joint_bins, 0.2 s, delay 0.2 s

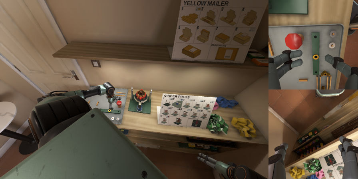R joints -8 10 119 9 -96 -85, 420 -269 1036, 25 0 -97, 0 100 0, 126, tips 0 -75 146, 12 74 147, -12 74 147. L joints -23 58 98 56 -71 38, 330 499 977, 1 0 -100, -86 -51 0, 51, tips 0 36 135, 12 -32 131, -12 -32 131. Torso joints 945. Base. Head 41 48. Camera 111 54 1705, 50 44 -74, 66 -75 0

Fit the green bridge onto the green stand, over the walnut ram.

128 128 128 128 128 128 255 128 128 128 128 128 128 128 128 128 136 111 105 120 133 112 91 128 126 131 128 132 127 128 131 127 128 128 128 128 128 128
